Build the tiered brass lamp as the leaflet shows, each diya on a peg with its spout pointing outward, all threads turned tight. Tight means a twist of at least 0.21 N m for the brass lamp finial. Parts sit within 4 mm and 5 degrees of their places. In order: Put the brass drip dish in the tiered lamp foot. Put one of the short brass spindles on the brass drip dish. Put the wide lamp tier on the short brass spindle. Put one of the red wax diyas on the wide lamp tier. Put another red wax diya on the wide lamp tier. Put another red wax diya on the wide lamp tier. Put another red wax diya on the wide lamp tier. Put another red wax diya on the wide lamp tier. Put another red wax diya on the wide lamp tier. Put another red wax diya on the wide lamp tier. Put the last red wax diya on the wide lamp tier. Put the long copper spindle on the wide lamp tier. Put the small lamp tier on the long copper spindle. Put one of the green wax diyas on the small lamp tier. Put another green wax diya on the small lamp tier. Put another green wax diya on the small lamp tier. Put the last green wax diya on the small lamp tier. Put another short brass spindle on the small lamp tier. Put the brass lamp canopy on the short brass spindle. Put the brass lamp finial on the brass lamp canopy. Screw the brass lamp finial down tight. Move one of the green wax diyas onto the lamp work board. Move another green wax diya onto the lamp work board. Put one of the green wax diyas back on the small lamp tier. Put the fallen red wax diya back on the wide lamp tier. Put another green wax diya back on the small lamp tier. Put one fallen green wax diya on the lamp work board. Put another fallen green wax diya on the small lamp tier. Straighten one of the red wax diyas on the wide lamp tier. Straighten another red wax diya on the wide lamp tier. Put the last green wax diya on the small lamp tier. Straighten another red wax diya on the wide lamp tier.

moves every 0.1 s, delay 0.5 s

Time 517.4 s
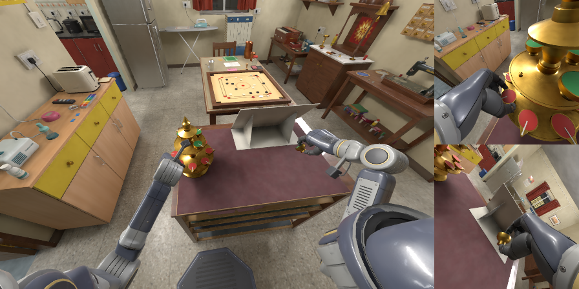C548 R588611345504591542449466579012t515529624i515566625m507545563r490543556l478541551e585626253 L457637345527588539582500442021t515479624i515429626m507457567r490460560l479460554e432632249 E492548

Lt500502500i500498500r500501501
Lt500503500i500497500m500500501
Lt500504500i500496500
Lt500506500i501493500m500500504r500500502l500500502
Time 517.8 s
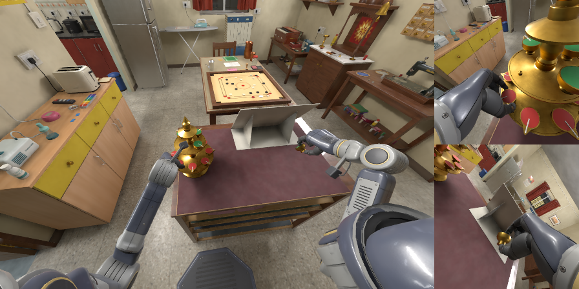C548 R588611345504591542449466579012t515529624i515566625m507545563r490543556l478541551e585626253 L457637345530588536576500436021t515479624i515429626m507457565r491459557l479459552e432632247 E492548

Lt500504500m500500506r499499505l501501503
Lt500502500i501497500m500500506l500500505
Lm500500504r500500504
Lm500500503r500500502l500500503
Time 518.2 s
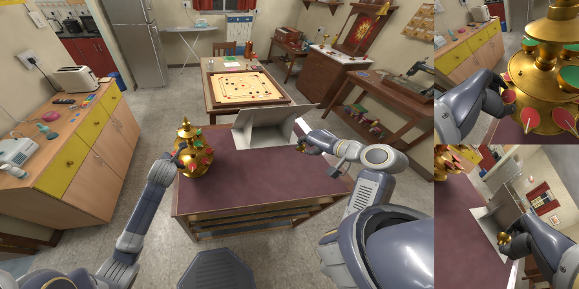C548 R588611345504591542449466579012t515529624i515566625m507545563r490543556l478541551e585626253 L457637345531588536576500435025t515482624i514426625m507457566r491460558l478460553e432632247 E492548

Lr500500502
Lr500500502
hold
hold
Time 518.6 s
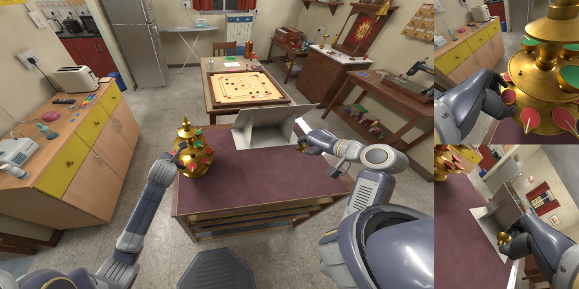C548 R588611345504591542449466579012t515529624i515566625m507545563r490543556l478541551e585626253 L457637345531588536576500435032t515486624i515420626m507457572r490459563l479461557e432632247 E492548

R492503498501496500500 L497491496l500500501
R485509497501491500500 L493484492500501500500
R478514497501487500500 L486482485500503501500e496500495
R474516496501484500500 L480483479499505501500e499502488
R471517496501482500500 L479485479498509502500
R471518496501482501500 L480488481497513503500
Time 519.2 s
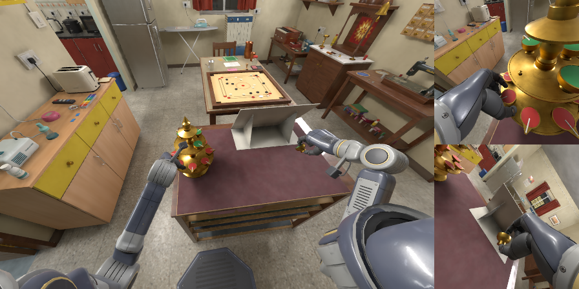C548 R588611345504591542449466579012t515529624i515566625m507545563r490543556l478541551e585626253 L457637345531588536576500435032t515486624i515421626m507457574r490460566l479461559e432632247 E492548

R472518497501482501500 L482490485497515503500
R471519497501482500500 L484491487497516504500
R471518498502482500500 L485491488497516505500
R471518497501482501500 L486492488497516505500
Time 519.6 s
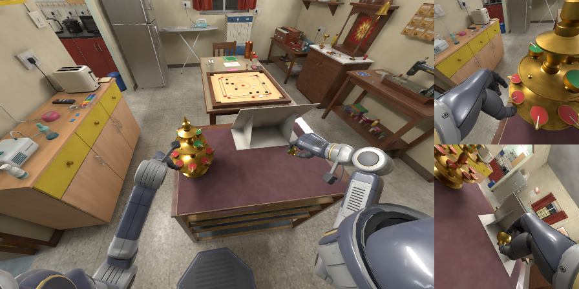C548 R580617344496590543436465568012t515529624i515566625m507545563r490543556l478541551e581628252 L451630339531589534573500432032t515486624i515421626m507457574r490460566l478461560e431632244 E492548

R472518497501483501500 L486492488497517504500
R472518497501483501500 L486492488498517505500
R472518497501482501500e505497506 L486492488498516505500
R472518498501482501500e507496508 L487492489499515505500
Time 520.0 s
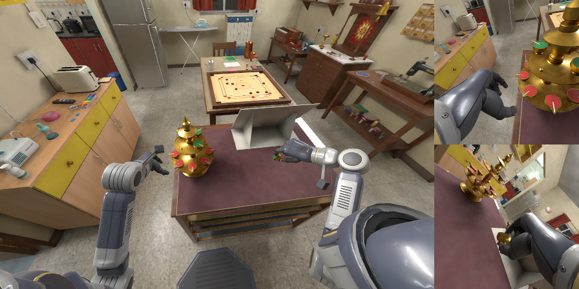C548 R567625343484590541420463547012t515529624i515566625m507545563r490543556l478541551e577630252 L444626332533592523557500418032t515486624i515421626m507457574r490460566l478461560e430633242 E492548

R472518498501483501500e506496511 L490494491499513504500
R472518498501483501500 L492496493499509503500
R472518498501482501500 L496498495499505501500
R472518498500482501500 L499499498
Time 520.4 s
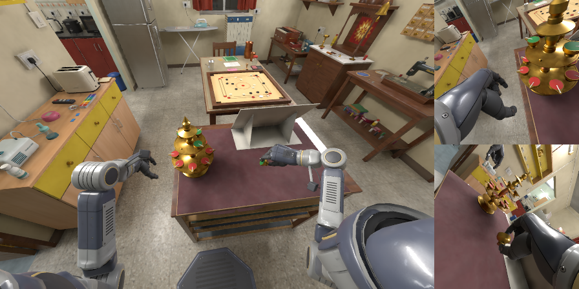C548 R554633342472588537411462524012t515529624i515566625m507545563r490543556l478541551e576630254 L438622327530595512535500406032t515486624i515421626m507457574r490460566l478461560e425631243 E492548

R474518498500484501500 L500499499500500500500
R477519498501486501500
R483521498501489501500
R489521498500493501500 L500500499
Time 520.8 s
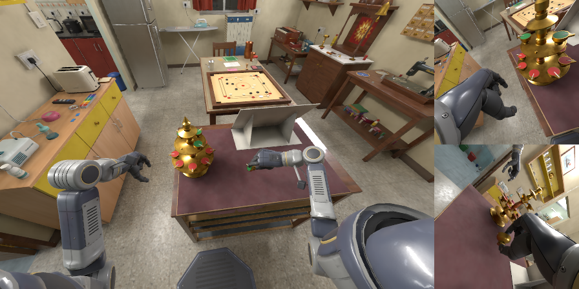C548 R541642342462588529408460499012t515529624i515566625m507545563r490543556l478541551e579628258 L433620323526597505517500401032t515486624i515421626m507457574r490460566l478461560e420629243 E492548

R494521499
R498520499
R500515499
R500510499
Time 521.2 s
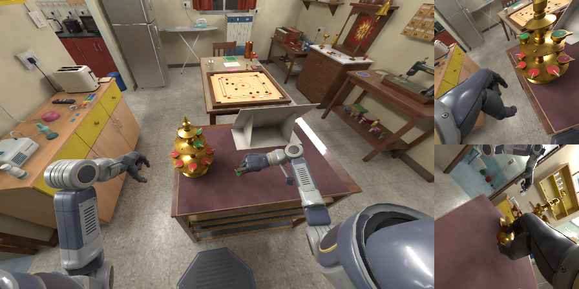C548 R529650341454587519412459476012t515529624i515566625m507545563r490543556l478541551e580626266 L433620322526597504515500401032t515486624i515421626m507457574r490460566l478461560e420629243 E492548

hold
R500501499t500511497i501489497
Rt500503499i500496499
Rt500499500i500501500
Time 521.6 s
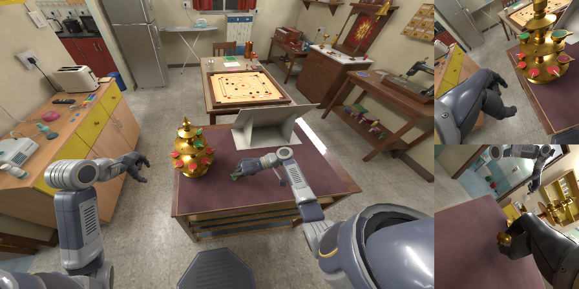C548 R526660340452586516414458471012t515529624i515566625m507545563r490543556l478541551e579626268 L433620322526597504515500401032t515486624i515421626m507457574r490460566l478461560e420629243 E492548

Rt500498500i500502500
Rt500497500i500503500
Rt500495500i500504500
Rt500493500i500506500m500499505r500498503l500499502
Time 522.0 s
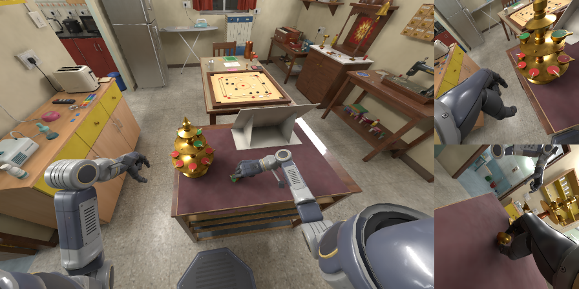C548 R526663340452586516414458471012t515529624i515566625m507545563r490543556l478541551e578626268 L433620322526597504515500401032t515486624i515421626m507457574r490460566l478461560e420629244 E492548

Rt500495500i500504500m500500506r500499503l501498505
Rm500500506r500498507l500499504
Rm499500506r500499503
Rr500500502l500500502
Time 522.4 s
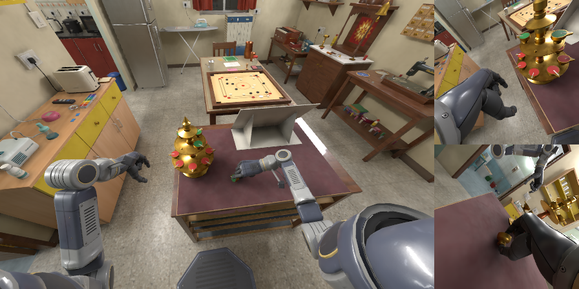C548 R526663340452586516414458471015t515527624i515568625m507545563r490543556l478541551e578626268 L433620322526597504515500401032t515486624i515421626m507457574r490460566l478461560e420629244 E492548

Rm500499504r500500502
Rm500500502r500500503
Rr500500502l500500502
Rm500500501r500500502
